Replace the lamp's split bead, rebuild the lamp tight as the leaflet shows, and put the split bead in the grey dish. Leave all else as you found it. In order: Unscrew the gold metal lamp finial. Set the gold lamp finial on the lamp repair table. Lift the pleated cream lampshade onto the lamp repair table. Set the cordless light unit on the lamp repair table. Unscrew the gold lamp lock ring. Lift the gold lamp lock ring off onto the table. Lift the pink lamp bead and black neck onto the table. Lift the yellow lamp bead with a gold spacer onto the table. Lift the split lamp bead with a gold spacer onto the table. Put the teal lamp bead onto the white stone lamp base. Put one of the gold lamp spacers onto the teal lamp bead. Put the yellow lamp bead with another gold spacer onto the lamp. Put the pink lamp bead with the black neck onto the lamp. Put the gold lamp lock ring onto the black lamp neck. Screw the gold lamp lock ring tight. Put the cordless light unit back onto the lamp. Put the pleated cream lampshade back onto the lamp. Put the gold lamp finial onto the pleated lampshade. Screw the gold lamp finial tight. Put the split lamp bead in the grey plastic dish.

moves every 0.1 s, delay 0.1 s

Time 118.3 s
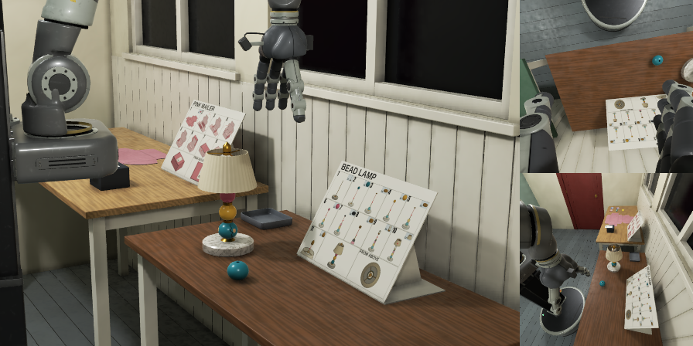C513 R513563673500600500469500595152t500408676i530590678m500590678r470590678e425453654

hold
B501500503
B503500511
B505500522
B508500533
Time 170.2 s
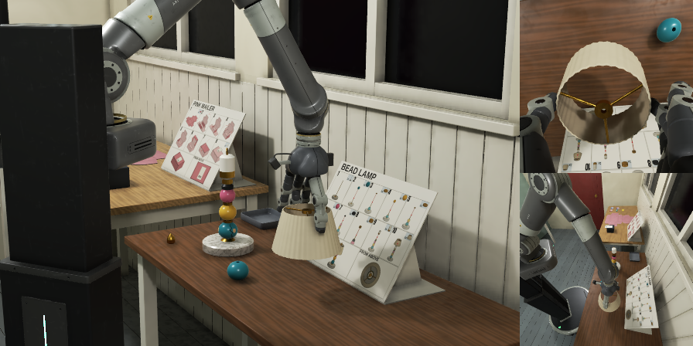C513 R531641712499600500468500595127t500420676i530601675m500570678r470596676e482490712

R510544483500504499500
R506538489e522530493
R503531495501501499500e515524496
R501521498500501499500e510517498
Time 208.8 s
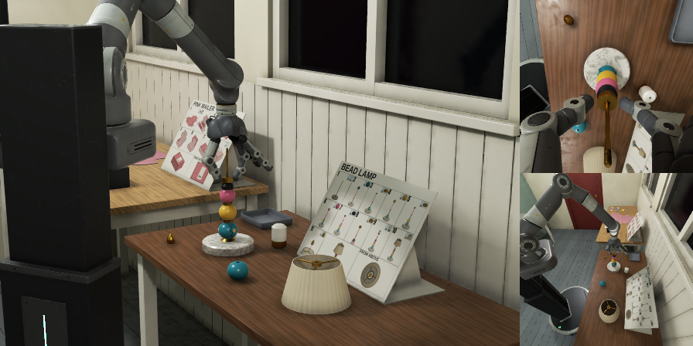C513 R477631804500600500590500543036t500469676i530625656m500529678r470625657e417497759

R500500500500553500500
R500500500500553500500e478518509
R500500500500552500500
R500501500500553500500
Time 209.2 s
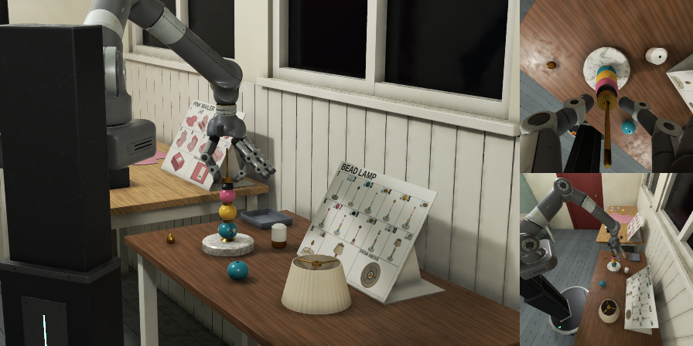C513 R477631804500600500588500452036t500469676i530625656m500529678r470625657e406507764

R501501500500553500500
R501500499500552500500
R500500500500552500500e481523506
R500501500500553500500
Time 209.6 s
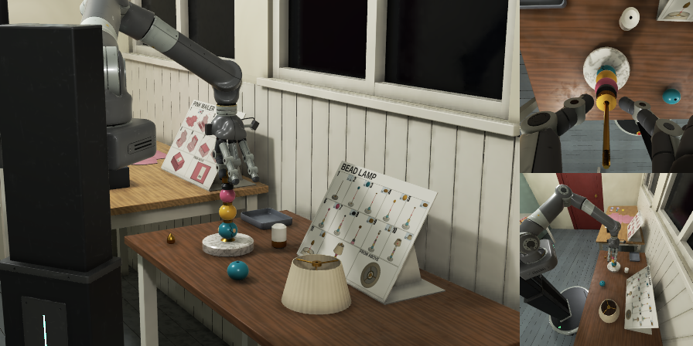C513 R477631803500600500524500403036t500469676i530625656m500529678r470625657e398516767

R500501500500553500500
R500500500500552500500
R500500500500552500500
R500500500500553500500e489526503
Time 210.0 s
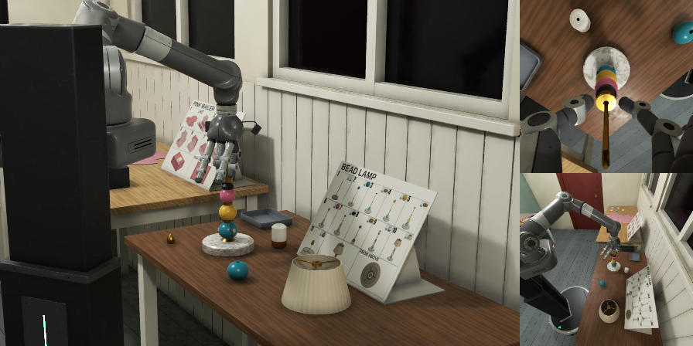C513 R477632804500600500453500412036t500469676i530625656m500529678r470625657e394523768

R501500499499552500500t500502500m500498500
R500501500500535500500t500506500m500495500
R500501500500513500500
Rt500505500m500495500
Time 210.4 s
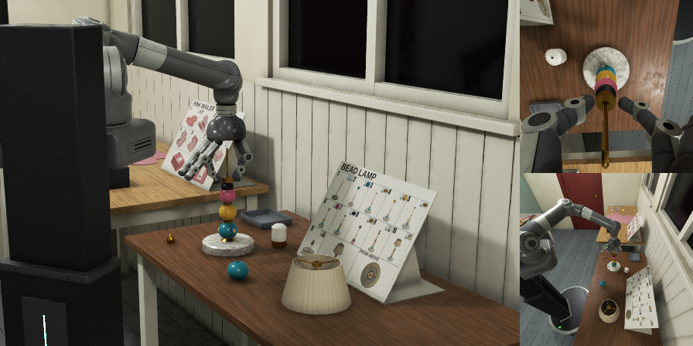C513 R477632804500600500406500466031t500472676i530625656m500526678r470625657e389533769

Rt500500499m500495500
Rt500502499i500499501m500498499
Rt500506498i500497503m500493497r500498501
R500500500500499500500t500510497i500493506m500489496r500494505
